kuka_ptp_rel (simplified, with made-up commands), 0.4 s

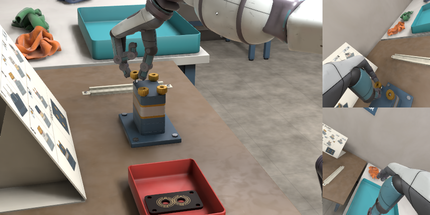R joints 29 106 -4 127 84 -58 42, 545 -429 445, 0 0 -100, 100 0 0, 119, tips 21 -14 152, 30 130 154, 6 130 155. L joints 71 44 -63 103 49 -63 28, 739 123 142, 0 0 -100, -89 45 0, 9, tips 21 -35 153, 24 -74 155, 9 -55 79. Torso joints 524. Camera 837 1342 585, -12 -91 -40, -99 13 1

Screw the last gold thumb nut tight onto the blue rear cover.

R: PTP_REL {A1 -0.39, A2 0.00, A3 0.30, A4 -0.08, A5 -0.02, A6 0.03, A7 0.01}
L: PTP_REL {A1 2.36, A2 0.76, A3 -2.59, A4 -3.42, A5 11.54, A6 5.66, A7 -17.32}
L: GRIP(0.0)
L: SET_index({index_x 0.6, index_y -1.1, index_z -0.6})
